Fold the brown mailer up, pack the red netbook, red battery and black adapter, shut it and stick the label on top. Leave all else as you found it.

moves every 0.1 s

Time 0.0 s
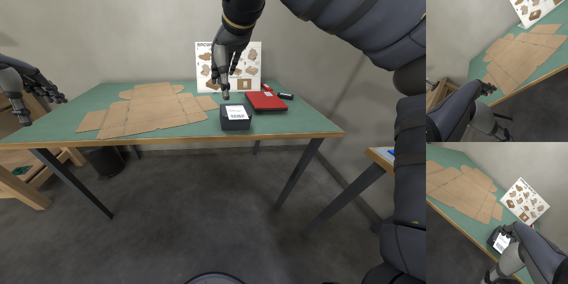C539 R505529345500600500482500598096t515488623i521606624m504606625r487607622l472604602e584510308 L399537330500600500518500402096t515512623i521394624m504394625r487393622l472396602e368535250 E490539

hold
R500498500 L500498500
R500493500e500493500 L500492500e500493500
R500485500e500485500 L500485500e500485500
R500478499e500479500 L501479499e500479500
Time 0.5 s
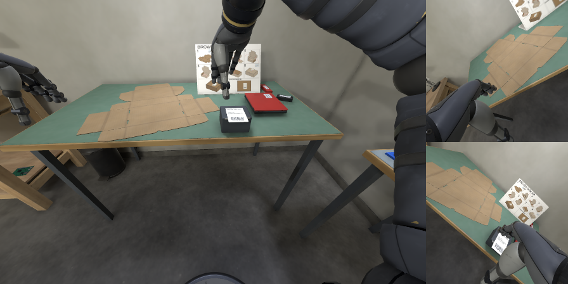C539 R505529345500600500482500598096t515488623i521606624m504606625r487607622l472604602e584511308 L399537330500600500518500402096t515512623i521394624m504394625r487393622l472396602e368536250 E490539

R501474499e499477499 L501474499e501477501
R500475500e499478499 L500474500e501477502
R500478500e499479500 L500478500e501479501
R500480500e500480500 L500480500e500480500
R500482500e501481500 L500482500e499481499
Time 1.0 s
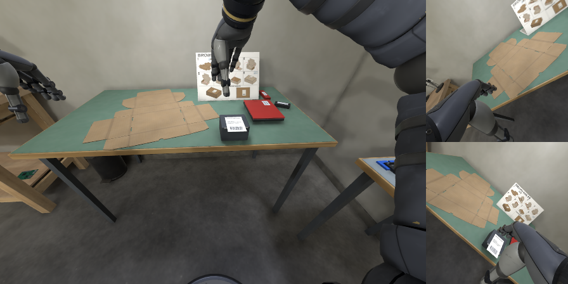C539 R505527345500600500482500598096t515488623i521606624m504606625r487607622l472604602e584509308 L399535330500600500518500402096t515512623i521394624m504394625r487393622l472396602e369535251 E490539

R500482500e501481501 L500482500e499481499
R500479500e500479500 L500479500e500479500
R500479500e500479500 L500479500e500479500
R500479500e500479500 L500479499e500479500
R500480500e500479500 L500480500e500480500
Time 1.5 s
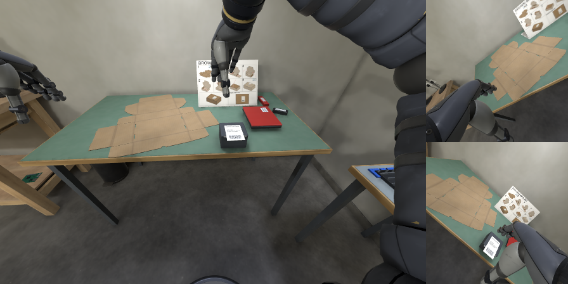C539 R505528345500600500482500598096t515488623i521606624m504606625r487607622l472604602e584509308 L399536330500600500518500402096t515512623i521394624m504394625r487393622l472396602e368535251 E490539

R500483500e501481500 L500483500e499481499
R500489500e502486501 L500489500e498486498
hold
hold
hold
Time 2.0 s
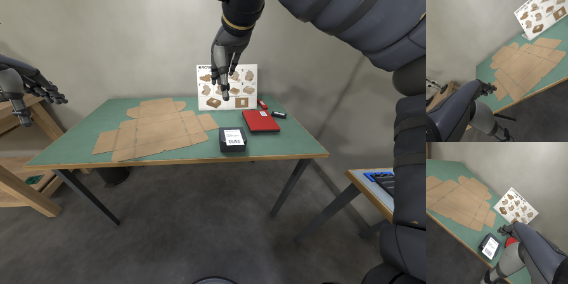C539 R505530345500600500482500598096t515488623i521606624m504606625r487607622l472604602e584510308 L399538330500600500518500402096t515512623i521394624m504394625r487393622l472396602e368536250 E490539

hold
hold
B500500502
B500500509
L500500500 B500500521
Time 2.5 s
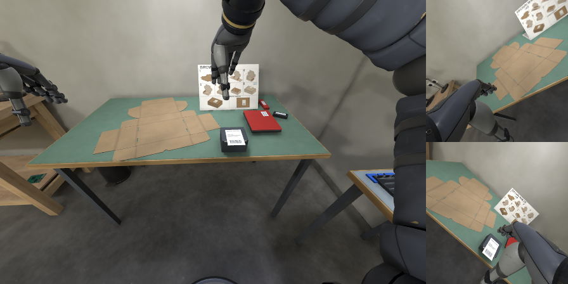C539 R505529345500600500482500598096t515488623i521606624m504606625r487607622l472604602e584510308 L399537330500600500518500402096t515512623i521394624m504394625r487393622l472396602e368536250 E490539

R499500499 L499500499 B500500534
B500500545
B500500554
R499499500 L499500499 B500500563
R499499500 B500500570
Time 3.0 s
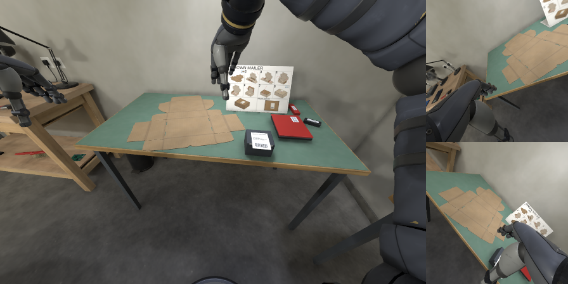C539 R505529345500600500482500598096t515488623i521606624m504606625r487607622l472604602e587510306 L399538329500600500518500402096t515512623i521394624m504394625r487393622l472396602e369536254 E490539

L499500499 B500500575
R499500499 B500500577
B500500578
B500500577
B500500575
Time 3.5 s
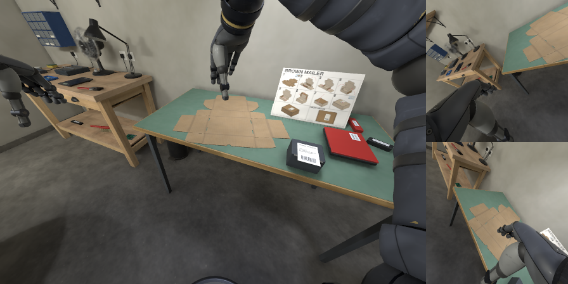C539 R505529345500600500482500598096t515488623i521606624m504606625r487607622l472604602e587510306 L399538329500600500518500402096t515512623i521394624m504394625r487393622l472396602e369536254 E490539

B500500570
B500500563
B500500554
B500500544
R502500500 L502499500 B500500533
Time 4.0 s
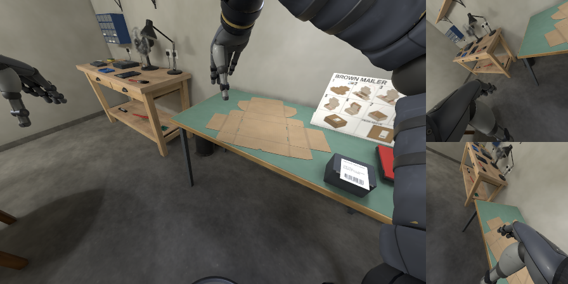C539 R505529345500600500482500598096t515488623i521606624m504606625r487607622l472604602e584510308 L399538329500600500518500402096t515512623i521394624m504394625r487393622l472396602e368536250 E490539

L502499501 B500500521
R502500500 B500500510
L502500501 B505500502
B513500499
R501500502 B524500499
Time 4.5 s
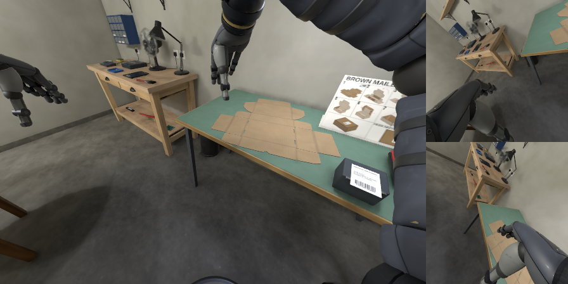C539 R505529345500600500482500598096t515488623i521606624m504606625r487607622l472604602e584510309 L399537330500600500518500402096t515512623i521394624m504394625r487393622l472396602e368536251 E490539

B535500499
B544500500
B552500500
B558500500
B563500500
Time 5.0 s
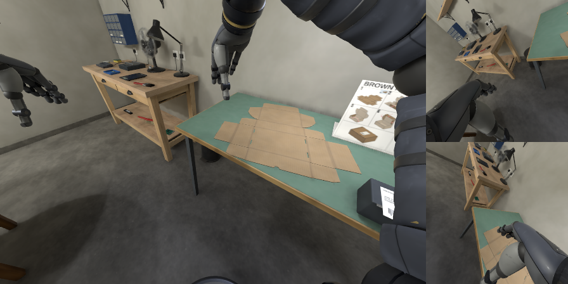C539 R505529345500600500482500598096t515488623i521606624m504606625r487607622l472604602e585510305 L399537330500600500518500402096t515512623i521394624m504394625r487393622l472396602e369536247 E490539

B566500500
B569500500
B569500500
B567500500
B563500500
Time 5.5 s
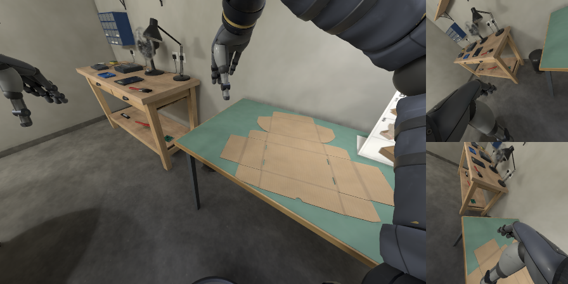C539 R505529345500600500482500598096t515488623i521606624m504606625r487607622l472604602e585510304 L399538330500600500518500402096t515512623i521394624m504394625r487393622l472396602e369536247 E490539

B559500500
B553500500
B545500500
B535500500
B525500500
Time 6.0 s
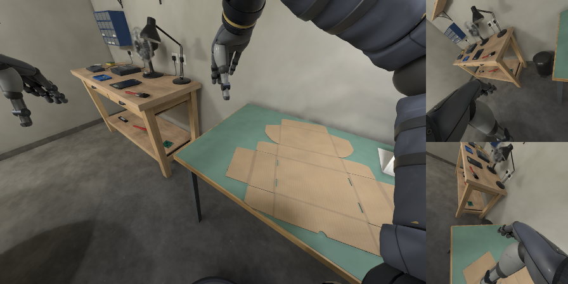C540 R505530344500600500482501598096t515488623i521606624m504606625r487607622l472604602e585510307 L399538330500600499518499402096t515512623i521394624m504394625r487393622l472396602e368536249 E490539

B515500500
B506500498
B501500492
B499500482
L501499500 B499500471
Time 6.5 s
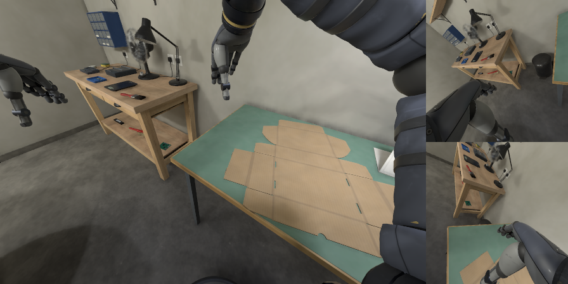C539 R505529345500600500482500598096t515488623i521606624m504606625r487607622l472604602e584510310 L399538330500600500518500402096t515512623i521394624m504394625r487393622l472396602e368536249 E490539

L502500502 B500500460
R502501501 B500500450
B500500441
L501499500 B500500434
R502499499 B500500428
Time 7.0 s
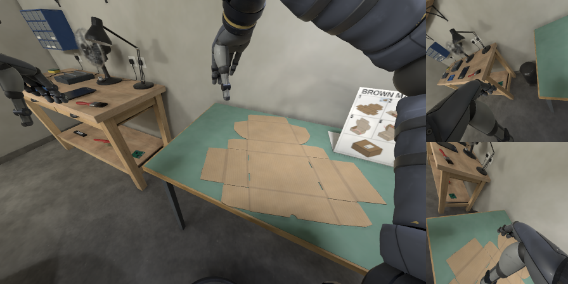C539 R505529345500600500482500598096t515488623i521606624m504606625r487607622l472604602e582510311 L400538330500600500518500402096t515512623i521394624m504394625r487393622l472396602e367536247 E490539

B500500424
L501500500 B500500421
B500500420
B500500420
B500500422
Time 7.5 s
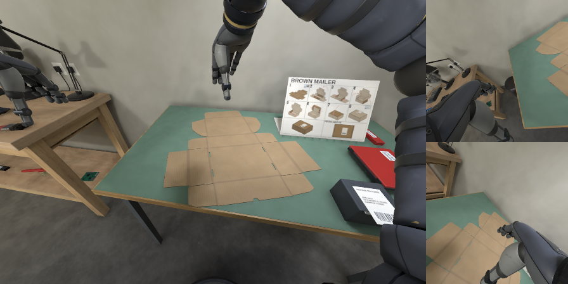C539 R506529345500600500482500598096t515488623i521606624m504606625r487607622l472604602e582510311 L400538330500600500518500402096t515512623i521394624m504394625r487393622l472396602e367536247 E490539

B500500426
B500500431
B500500438
B500500447
B500500456
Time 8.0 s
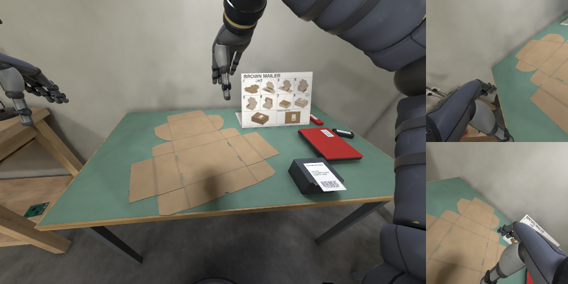C539 R506529345500600500482500598096t515488623i521606624m504606625r487607622l472604602e585510308 L400538330500600500518500402096t515512623i521394624m504394625r487393622l472396602e368535251 E490539

R498500500 B500500466
L499500499 B500500477
B500500489
R498500499 L498500498
hold
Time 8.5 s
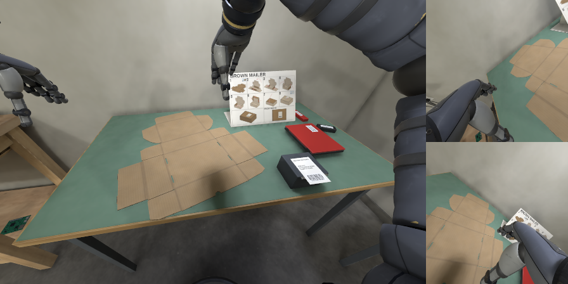C539 R505529345500600500482500598096t515488623i521606624m504606625r487607622l472604602e585510308 L399538330500600500518500402096t515512623i521394624m504394625r487393622l472396602e368536251 E490539

hold
hold
hold
E502503
E513520
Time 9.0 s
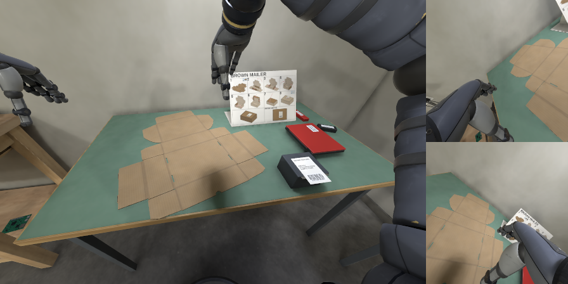C540 R506529345500600500482500598096t515488623i521606624m504606625r487607622l472604602e585510308 L400537330500600500518500402096t515512623i521394624m504394625r487393622l472396602e368536251 E490540

E528544
E540561
E538559
hold
hold
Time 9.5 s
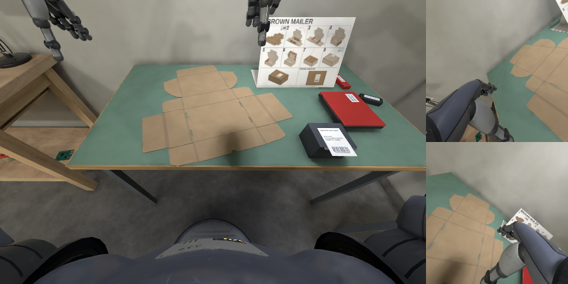C554 R524525346500600500498500600096t515488623i521606624m504606625r487607622l472604602e596505297 L418533349500600500501500400096t515512623i521394624m504394625r487393622l472396602e373531276 E499554

hold
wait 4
Li500499500
Lt500505498i500493497m500497498r500499500
Lt500513493i500485492m500489494r500493496l500497498
Lt500519488i500480487m500483489r500487492l499491494
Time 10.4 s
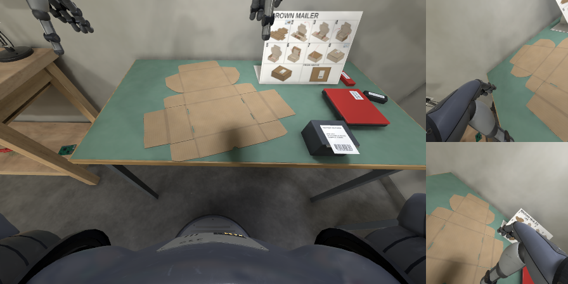C555 R525524346500600500499500600096t515488623i521606624m504606625r487607622l472604602e597505296 L419532349500600500501500400096t515515622i521392623m504392624r487392621l472396602e374531277 E500555

Lt500518487i500482486m500483488r500485489l498483486
Lt499512489i500489490r500485488l498483484
Lt500506494i500494494m500492493r500490492
Lr500493494l499495493
hold
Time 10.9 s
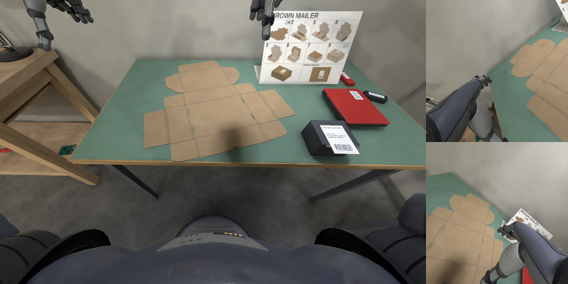C555 R525524346500600500499500600096t515488623i521606624m504606625r487607622l472604602e597505296 L419532349500600500501500400096t515536607i521371608m504371610r487372607l470377585e374531277 E500555

Ri500501500 Li500500499
Rt500495498i500507497m500503498r500501499 Ll500500501
Rt499487494i500515492m500511494r500507496l500503498
Rt498481488i500521486m500519488r500514492l499509493
Rt499482486i500519485m500519486r500516490l498517486 Ll500500499
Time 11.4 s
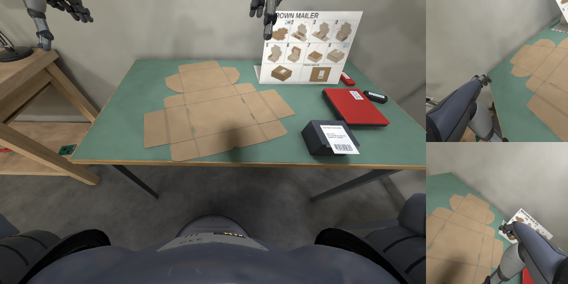C555 R525524346500600500499500600096t515479620i521614621m504613621r487611619l472606601e597505296 L419532349500600500501500400096t515536607i521370607m504370608r487370604l469375584e374531277 E500555

Rt500488489r500515488l498518484
Rt501494494m500506494
Rr500507494l499506493
Rt501499499
hold
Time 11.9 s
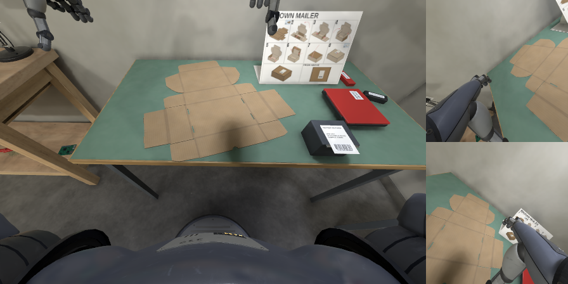C555 R525524346500600500499500600096t515464607i521630607m504630608r487630605l469625583e597505296 L419532349500600500501500400096t515536607i521370607m504370608r487370604l470377586e374531277 E500555

Le502508507
Le503512510
Le503513510
Le504512511
Le505513512
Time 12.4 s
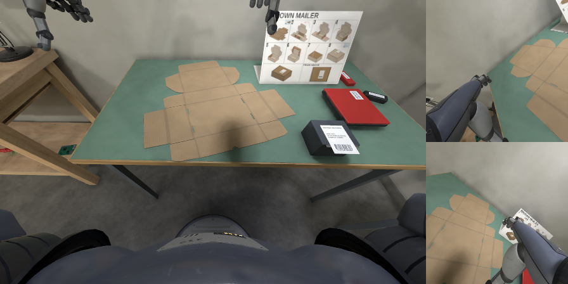C555 R525524346500600500499500600096t515464606i521630607m504630608r487631605l469625583e597505296 L419533349500600500501500400096t515536607i521370607m504370608r487370604l470377586e375536281 E500555

hold
hold
hold
R501501502 L501502501t500499501i500501501m500501501r500500501l500499500
R505511515503497501500 L505513509502500500500t500492507i500509508m500509508r500509508l502509509
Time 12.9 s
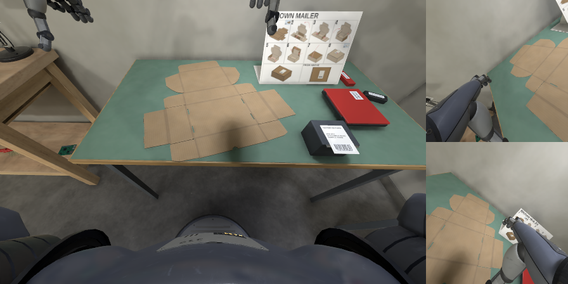C555 R525525346500600500499500600096t515464606i521630607m504630608r487631605l469625583e597505296 L419533350500600500501500400096t515536607i521371607m504370608r487369604l470377586e376538283 E500555

R510522529506494502500 L510526518504500500500t500488509i500512510m500512510r500512510l502511511
R513528537507493502500 L513533523505500500500t500489508i500512509m500512509r500513510
R513527538507494502500 L513534524505500500500t500492505i500513508m500513508r500512508l500511508
R512526535507494502500 L512533522505499500500t500495503i500512507m500512507r500512507l500511507
R512526534507493502500e513522501 L511533521506499500500t500496502i500511506m500512505r500512505l500509506
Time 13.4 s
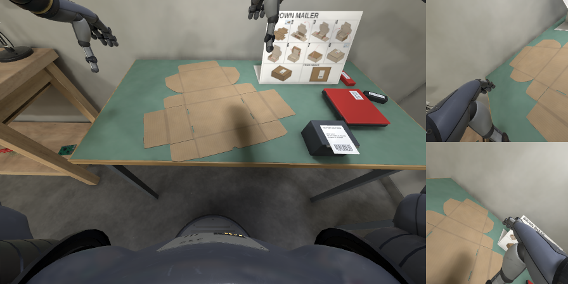C555 R531538364496599511488488599096t515464606i521630607m504630608r487631605l469625583e604518299 L424549361500600508501508400096t515522617i521389621m504389622r487388619l472394601e376546285 E500555

R512527535507493502500 L512534522506500500500t500496502i500509504m500509503r500507503l500503502
R513527535507494502500 L513534522505500500500t500494503i500503502m500503501
R513527535507494503500 L513535522505500500500t500492505i500501501m500503501r500503500l500501500
R513526535508493503500 L512535522505500500500i500502501l501500500
R513526534508493502500 L512535521506499500500t500497501i500505501m500501500l500501501
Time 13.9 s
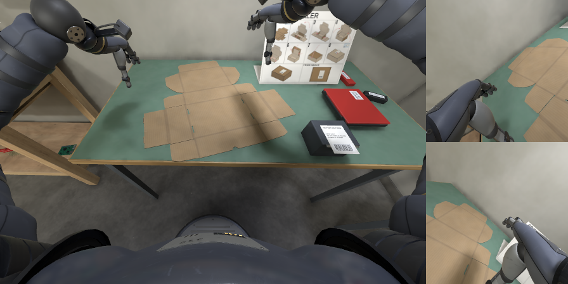C555 R537552383490597523476475594096t515464606i521630607m504630608r487631605l469625583e609530300 L431567373500598517501517402096t515513623i521396625m504398626r488397621l472398603e378555287 E500555

R513527533507494502500e503518502 L512536521506499500500t500487502i500510502m500505500
R513527534507494502500 L512536521505500500500t500497501i500499500m500500499l500501500
R513526534508494502500 L511537521505500500500t500499501i500496499m500499500
R513527533508493502500 L509539520504499500500
R513527533507493503500 L507542518503500500500
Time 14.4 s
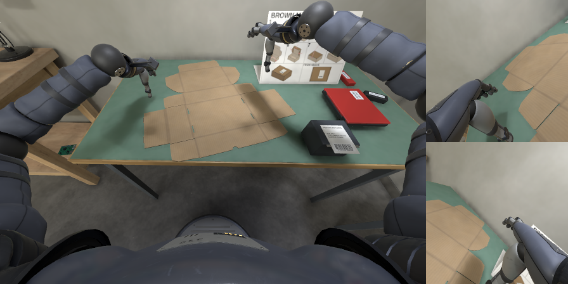C555 R544566402483593534466462586096t515464606i521630607m504630608r487631605l469625583e609541302 L437587385499597526502526403094t515508624i521401626m504398625r488398621l473401605e383564291 E500555

R513526533507494503500 L504541516e507514503
R513526532507494502500 L501538513
R514527532508493502500 L500530508
R513528532508493502500 L500522502
R509531529506495501500 L500511500
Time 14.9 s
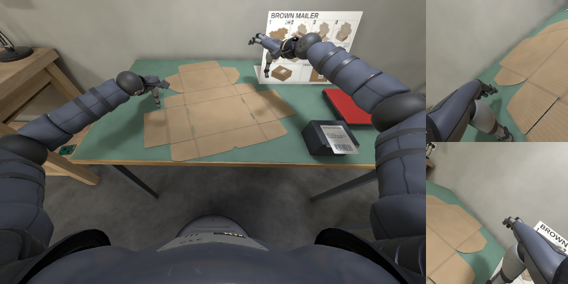C555 R551580420474587542458450576096t515464606i521630607m504630608r487631605l469625583e602556308 L438605391499596527502527404093t515508624i521402627m504398625r487398621l473402605e386572292 E500555

R503535525504497500500
R496540520503498500500
R492541515
R495533508
R498522502
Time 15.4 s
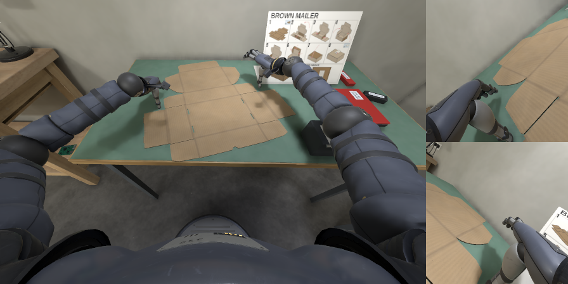C555 R549600429472585545456447572096t515464606i521630607m504630608r487631605l469625583e586569314 L438605391500596527502527404093t515508624i521402627m504398625r487398621l473402605e386572292 E500555

R500512500
hold
R500502500
hold
R501502499 L501503499
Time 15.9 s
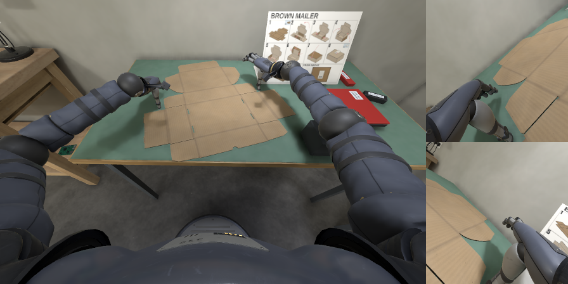C555 R549602430472585545456447572096t515463606i521630607m504630608r487631605l469625583e585570314 L438605391500596527502527404093t515508624i521402627m504398625r487398621l473402605e386572293 E500555

R499502492500501500500 L506503496
R497502484e529499487 L510504492500501500500
R494502477500502500500 L505504488500502500500
R490502473500503500500 L494503485500503500500t504502500
R488502473500503500500t502499499 L487503486500503500500t503504499
